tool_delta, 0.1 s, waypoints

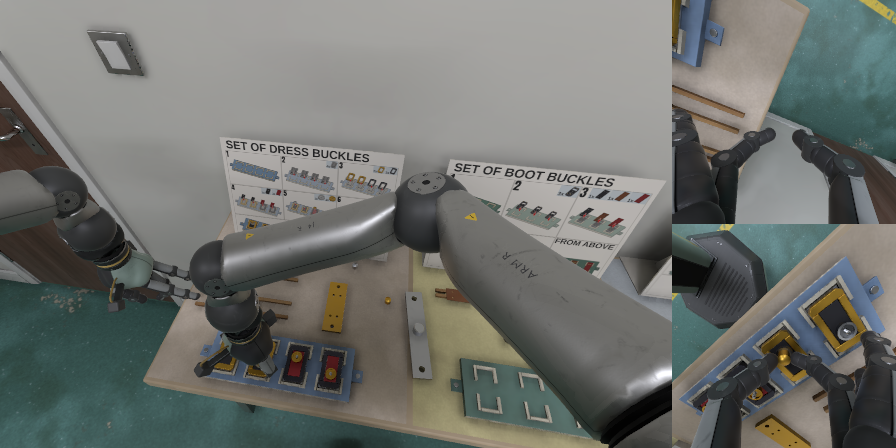R -155 671 223, -1 100 0, -71 -1 70, 13, tips 0 -16 145, 23 88 139, 0 15 147, -23 89 139. L -405 633 343, 0 100 1, -98 0 -19, 18, tips 0 19 145, 23 -101 131, 0 -17 147, -23 -100 131. Base. Head -3 49. Camera 716, 0 75 66, 100 0 0

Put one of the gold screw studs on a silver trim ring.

R501501500500500433503t500498500i500500500m500502500r500499500 L500500500500500502501t500500500i500498498m500500500r500497497 B500500500 E503499
